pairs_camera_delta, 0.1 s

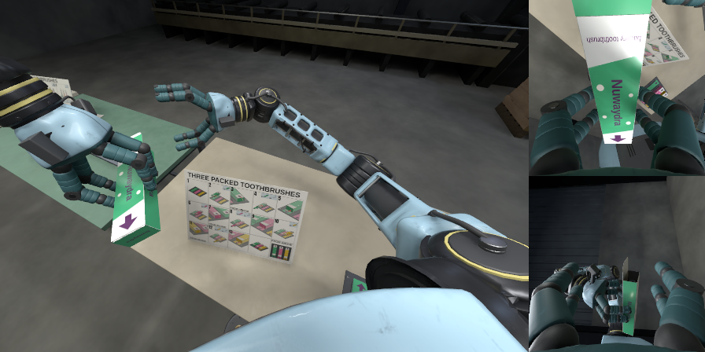R -199 -121 382, -91 28 -32, -6 66 75, 101, tips 18 -58 131, 19 59 131, -19 59 131, -19 -58 131. L -222 16 298, 30 65 70, 90 -44 3, 46, tips 19 30 130, 19 -32 131, -19 -31 131, -19 31 131. Base. Head -20 50. Camera 1566, 0 -64 -77

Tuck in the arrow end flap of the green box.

R: position x=-45 y=-9 z=+2 rotation rx=-10.1 ry=-3.7 rz=+5.6 grip=+1 thumb thumb_x=+0 thumb_y=-1 thumb_z=+0 index index_x=+0 index_y=+0 index_z=+0 middle middle_x=+0 middle_y=+0 middle_z=+0 ring ring_x=+0 ring_y=+0 ring_z=+0 | L: position x=+6 y=+6 z=-10 rotation rx=-0.5 ry=+1.4 rz=+1.1 grip=-14 thumb thumb_x=+0 thumb_y=-9 thumb_z=-2 index index_x=+0 index_y=+13 index_z=-2 middle middle_x=+0 middle_y=+15 middle_z=-4 ring ring_x=+0 ring_y=-14 ring_z=-3 | base forward=+0 left=+0 turn_left=+0.0 | head pan=+0.1 tilt=-0.1
